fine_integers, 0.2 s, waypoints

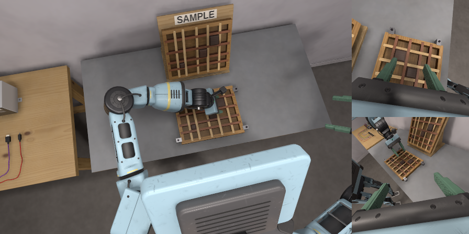R 531 -314 350, 5 82 -58, 100 -9 -3, 110. L 491 79 143, 29 -48 -83, -87 -50 -1, 64. Base. Camera 159 180 1113, 21 7 -98, 32 -95 0
53105,-31411,34997,-17322,-15601,-8668,11000,49059,7950,14349,23872,-13819,7395,6399,0,0,0

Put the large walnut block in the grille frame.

53102,-31374,34981,-17332,-15604,-8658,11000,46179,8971,14950,23855,-13827,7332,6399,8,-16,1
